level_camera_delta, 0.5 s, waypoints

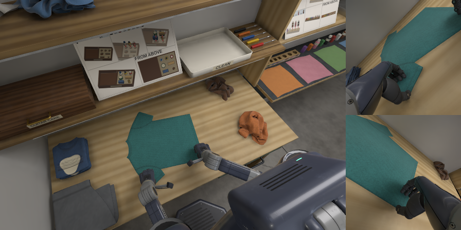R 135 1039 397, 0 100 0, -23 0 97, 36, tips 15 21 124, 21 72 126, 4 72 125, -12 73 122, -28 75 109. L -128 1047 258, 0 100 0, 23 0 -97, 36, tips 15 -21 124, 21 -72 125, 4 -72 125, -12 -73 122, -28 -75 109. Base. Camera 1063, -1 84 55, 100 1 0

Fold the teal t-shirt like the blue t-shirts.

R500506500t500500500i500500499m500500500r500501500l500500500 L501503499500500500501t501500501i500499500m500498501r500500500l500500500 B500500500
